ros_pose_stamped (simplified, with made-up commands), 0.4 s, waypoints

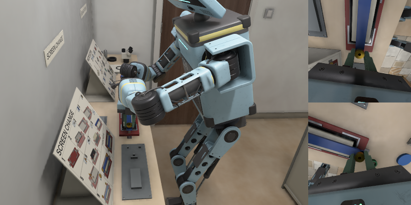R 383 -131 829, 1 1 -100, 53 -85 0, 27. L 384 63 834, 0 0 -100, -99 14 0, 27. Base. Camera 437 1093 1518, -14 -87 -48, -99 13 6
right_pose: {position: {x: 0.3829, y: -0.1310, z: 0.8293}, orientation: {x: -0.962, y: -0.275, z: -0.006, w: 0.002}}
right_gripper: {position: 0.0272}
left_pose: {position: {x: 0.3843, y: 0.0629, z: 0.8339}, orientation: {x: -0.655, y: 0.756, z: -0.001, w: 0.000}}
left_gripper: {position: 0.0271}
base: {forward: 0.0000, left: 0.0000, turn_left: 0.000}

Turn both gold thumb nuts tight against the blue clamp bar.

right_pose: {position: {x: 0.3815, y: -0.1352, z: 0.8272}, orientation: {x: -0.991, y: 0.132, z: -0.002, w: -0.001}}
right_gripper: {position: 0.0175}
left_pose: {position: {x: 0.3839, y: 0.0630, z: 0.8339}, orientation: {x: -0.301, y: 0.954, z: -0.002, w: 0.004}}
left_gripper: {position: 0.0183}
base: {forward: 0.0000, left: -0.0001, turn_left: 0.000}
